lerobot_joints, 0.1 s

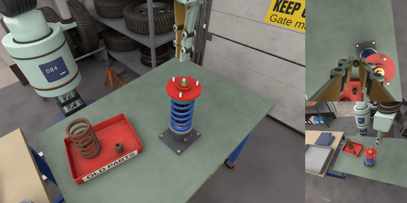R joints -21 37 91 0 52 129, 801 291 359, 0 0 -100, 95 -32 0, 16. Torso joints 151. Camera 1141 -109 665, -56 43 -71, 66 75 -6
{"j1.pos": -20.6, "j2.pos": 36.9, "j3.pos": 91.1, "j4.pos": 0.2, "j5.pos": 52.0, "j6.pos": 129.0, "grip.pos": 9, "t1.pos": 150.6}

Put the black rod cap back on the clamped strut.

{"j1.pos": -17.9, "j2.pos": 37.8, "j3.pos": 86.7, "j4.pos": -0.2, "j5.pos": 55.5, "j6.pos": 126.6, "grip.pos": 5, "t1.pos": 150.5}
